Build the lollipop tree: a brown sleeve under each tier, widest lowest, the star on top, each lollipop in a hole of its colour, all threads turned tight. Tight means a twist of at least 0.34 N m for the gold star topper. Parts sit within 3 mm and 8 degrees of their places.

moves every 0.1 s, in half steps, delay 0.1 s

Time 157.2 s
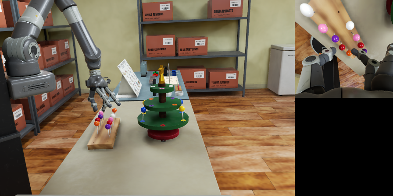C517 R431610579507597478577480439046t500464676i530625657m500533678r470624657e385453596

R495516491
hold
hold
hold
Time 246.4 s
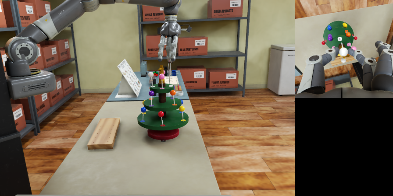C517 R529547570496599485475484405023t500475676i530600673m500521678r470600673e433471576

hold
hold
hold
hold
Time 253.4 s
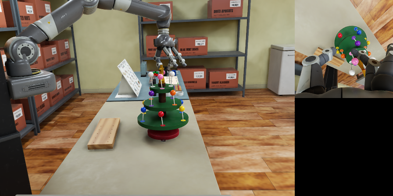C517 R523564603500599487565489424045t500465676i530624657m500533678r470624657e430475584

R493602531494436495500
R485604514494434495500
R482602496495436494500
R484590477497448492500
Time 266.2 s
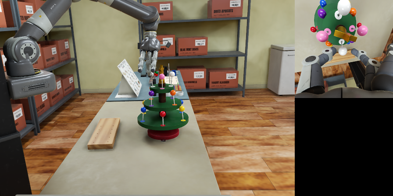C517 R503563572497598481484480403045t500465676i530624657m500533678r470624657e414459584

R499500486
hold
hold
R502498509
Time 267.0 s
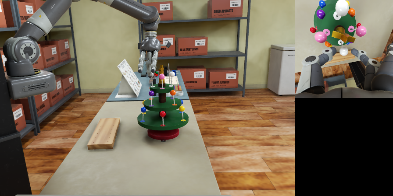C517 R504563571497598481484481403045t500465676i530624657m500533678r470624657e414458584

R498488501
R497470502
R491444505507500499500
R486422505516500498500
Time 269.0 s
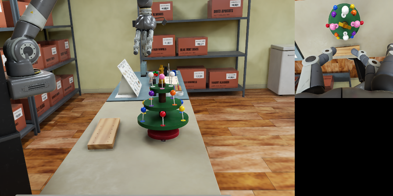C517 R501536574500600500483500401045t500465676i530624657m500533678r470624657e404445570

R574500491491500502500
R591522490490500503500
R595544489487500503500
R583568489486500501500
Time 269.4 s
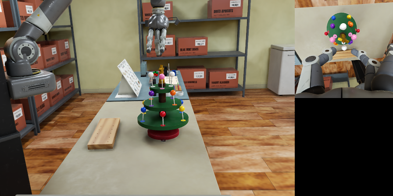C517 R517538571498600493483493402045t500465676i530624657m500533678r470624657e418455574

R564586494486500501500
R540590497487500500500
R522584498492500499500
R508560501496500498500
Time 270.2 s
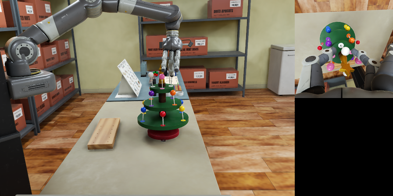C517 R531563571497598481483481403045t500465676i530624657m500533678r470624657e436478579

R501500512
hold
hold
R498500491
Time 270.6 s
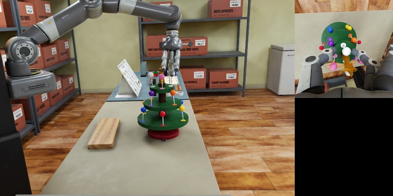C517 R531563573497598481483481403045t500465676i530624657m500533678r470624657e436479580

R498500484
R497500487
hold
hold
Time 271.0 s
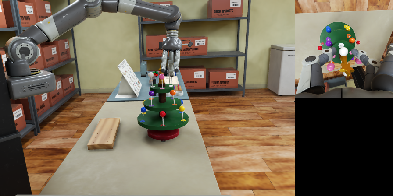C517 R530564571497598481483481403045t500465676i530624657m500533678r470624657e435478579

hold
R500488500
R498472501
R493450501503500500500
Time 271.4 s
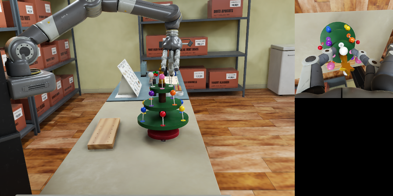C517 R530562571497598481483481403045t500465676i530624657m500533678r470624657e435478579

R484432499504500499500
R464422500509500498500
R441422505513500497500
R419440507514500499500
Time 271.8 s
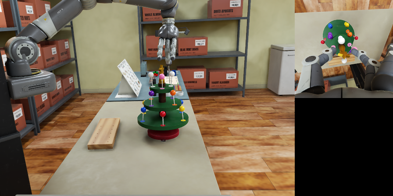C517 R525547571498599487483487402045t500465676i530624657m500533678r470624657e430468577

R406462507514500499500
R411480506512500499500
R422486507510500500500
R448490505507500502500
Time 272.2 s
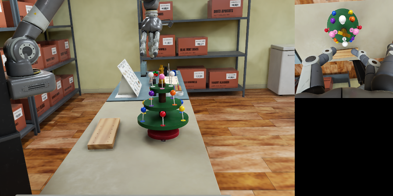C517 R505539573501600497483497401045t500465676i530624657m500533678r470624657e411450573

R471490502504500502500
R488494501
hold
hold
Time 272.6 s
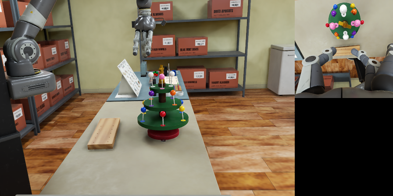C517 R499537574500600500483500401045t500465676i530624657m500533678r470624657e403444570

hold
hold
hold
hold
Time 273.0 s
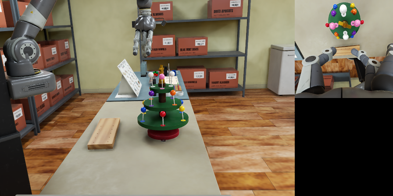C517 R499537574500600500483500401045t500465676i530624657m500533678r470624657e403444570

hold
hold
hold
hold
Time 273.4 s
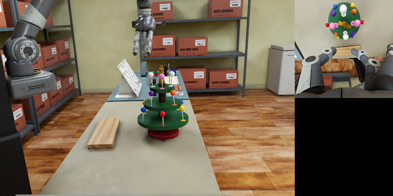C517 R499537574500600500483500401045t500465676i530624657m500533678r470624657e404444570

hold
hold
hold
hold
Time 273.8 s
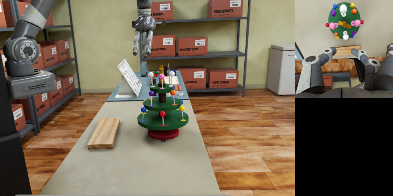C517 R499537574500600500483500401045t500465676i530624657m500533678r470624657e404444570

done
